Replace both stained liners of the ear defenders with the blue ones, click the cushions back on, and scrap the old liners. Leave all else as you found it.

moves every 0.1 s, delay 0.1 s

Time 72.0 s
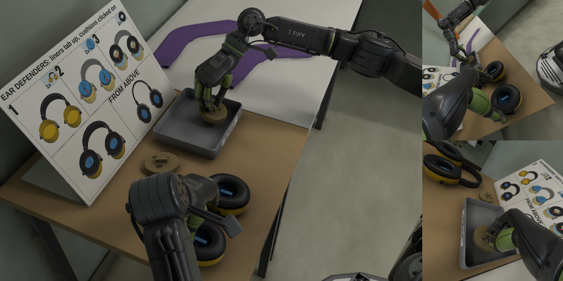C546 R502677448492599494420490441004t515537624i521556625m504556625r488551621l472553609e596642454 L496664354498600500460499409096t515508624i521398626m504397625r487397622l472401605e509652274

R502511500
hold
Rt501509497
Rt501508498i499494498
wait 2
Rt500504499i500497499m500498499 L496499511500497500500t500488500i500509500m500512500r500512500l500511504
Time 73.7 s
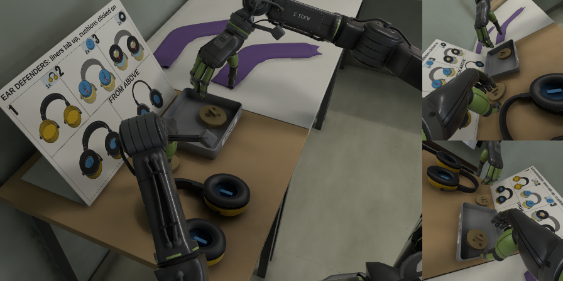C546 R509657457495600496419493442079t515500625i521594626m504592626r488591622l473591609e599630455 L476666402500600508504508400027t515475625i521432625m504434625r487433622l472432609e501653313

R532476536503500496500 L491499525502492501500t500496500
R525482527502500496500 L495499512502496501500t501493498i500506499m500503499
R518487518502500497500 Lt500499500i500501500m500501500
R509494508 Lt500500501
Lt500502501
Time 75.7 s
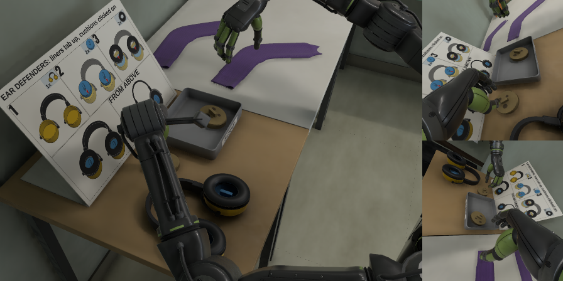C546 R520649470500600500419500441080t515499625i521594626m504594625r487595621l472596607e602623456 L473672409499599510508510401021t515471625i521435626m504435625r487435622l472432609e502656318

L501523499
L501517500
L501509500
L501502500
hold
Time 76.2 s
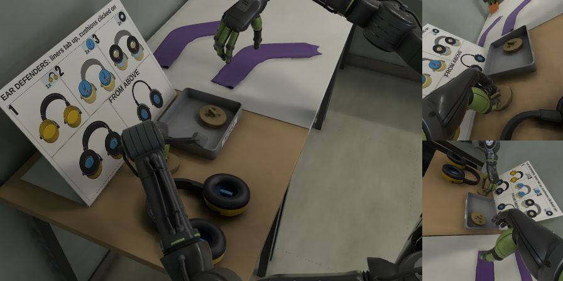C546 R520649470500600500419500441080t515499625i521594626m504594625r487595621l472596607e602623456 L472682409499599510506510401021t515471625i521435626m504435625r487435622l472432609e503660317

hold
L501500500t500494500i500506500m500505500r500505500l501506500
L501502500
Li500506500m500505500r500505500l500506500
Lt500497500r500505500l500505500
Lt501490497i499506498m500503499l500503500
L501499499t502476490i499513495m500506497r500506500l500505500
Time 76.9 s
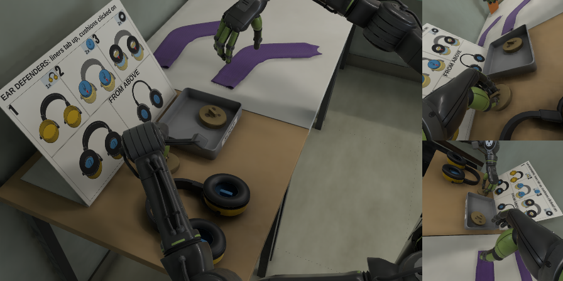C546 R520648470500600500419500441080t515499625i521594626m504594625r487595621l472596607e602623456 L472682409499599510506510401009t515465625i521441626m504441625r487442622l472440609e503661317

L501498499t504466483i499519492m501510496r500505500
L501494499t503471486i499518493l500504500
L501482500t503474487
L502469501t503477489i498517493
L505458507500502500500t502481491i499514494m500508496
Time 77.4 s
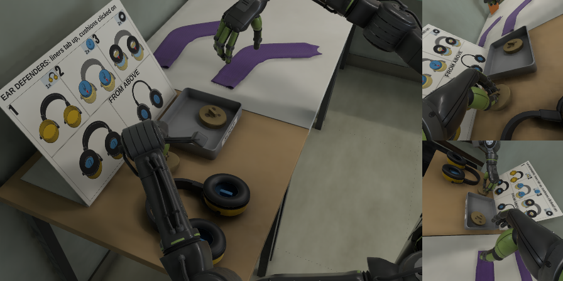C546 R520649470500600500419500441080t515499625i521594626m504594625r487595621l472596607e602623456 L473676409500599510506510401002t516459623i521442626m505442625r487447622l472446609e503658318

L510456517500504500500t501486494i499512495m500506497
L518470534500508501500t501489495i498510496m499505497
L524489548500511501500t501490497i499508497
L526504552500512500500m500504498
L523513547500510500500t501486495i500510496m501505498
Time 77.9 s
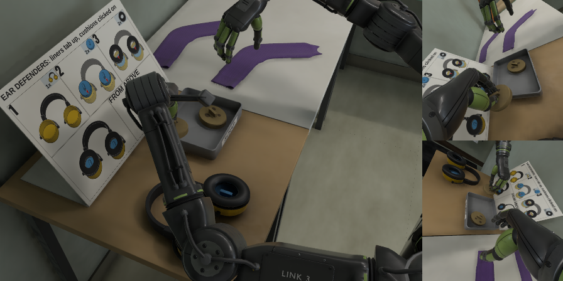C546 R520649470500600500419500441080t515499625i521594626m504594625r487595621l472596607e602623456 L481664426501599510492510401004t516461623i521443625m504442624r487447622l472446609e506648339

L515527528500506500500e512505522
L506538510r500501500l500501500e505517503
L500535500
L499525498501500501500
R501499499 L500512499
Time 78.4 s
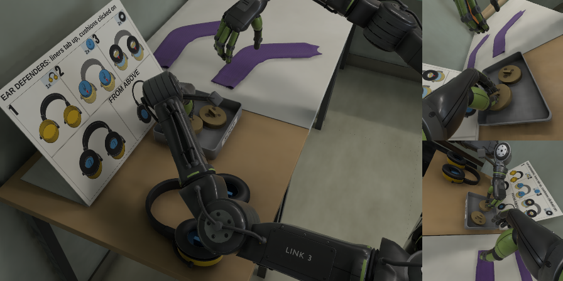C546 R520649470500600500419500441080t515499625i521594626m504594625r487595621l472596607e602623456 L485680437502600510485510402003t516461624i522443625m505442625r487448622l472446609e509654343

L501503499
hold
hold
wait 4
L500499498
hold
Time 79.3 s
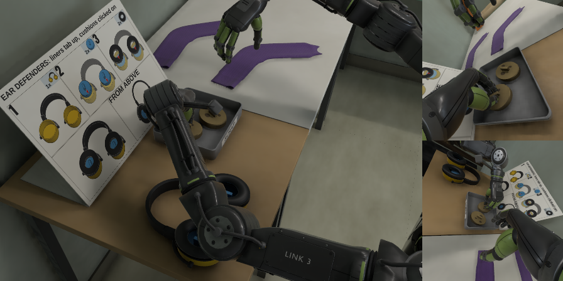C546 R520649471500600500419500441080t515499625i521594626m504594625r487595621l472596607e602623456 L485682436501599510485510402003t516461624i522443625m505442625r487448622l472447609e509655343

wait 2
Lt501493498i499505499m500503499
L501498499t501500500i500501500m500501500
Lt500502500i500498500m500498500r500498500l500498500
L501497499t500504500i500496500m500496500r500495500l500495500
L501488499t499511500i500489500m500490500r500483500l499486500
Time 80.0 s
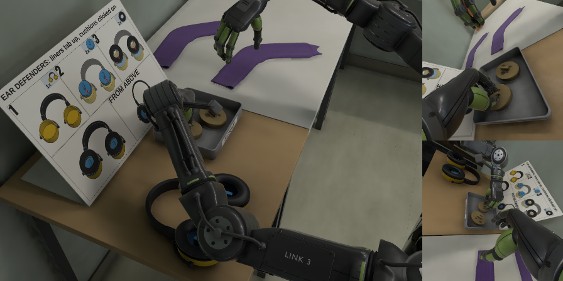C546 R520649470500600500419500441080t515499625i521594626m504594625r487595621l472596607e602623456 L485682436501599510485510402008t516463624i522441625m505440625r487446622l472445609e509655343

L501476499t499524500i500478500m500483500r500472500l500475500
L502464498t500533500i500470499m500471500r500468500l499468499
L504457496t500528500i500474499r500476500l499474498
L509455490m500482500r500484499l501486498
L514456484
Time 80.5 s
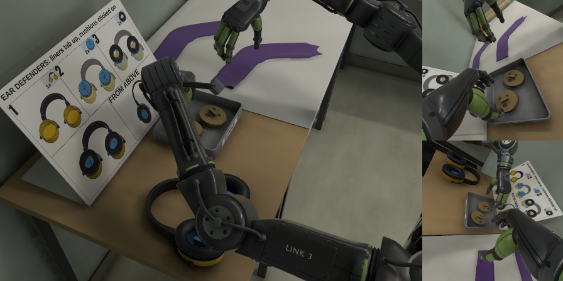C546 R520649471500600500419500441080t515499625i521594626m504594625r487595621l472596607e602623456 L487663435501599510485510402075t515499624i522407625m504409625r487409622l471408608e508646343

L517460477i499498500l501496498
L520466474e491491481
L517476478l500497499
L512484485
L506491492
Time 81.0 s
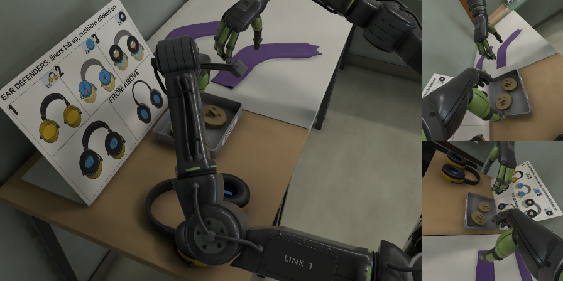C546 R520649470500600500419500441080t515499625i521594626m504594625r487595621l472596607e602623456 L496647424501599511485511402080t515501624i521405625m504406625r487406621l472405607e504642335

hold
hold
hold
hold
hold
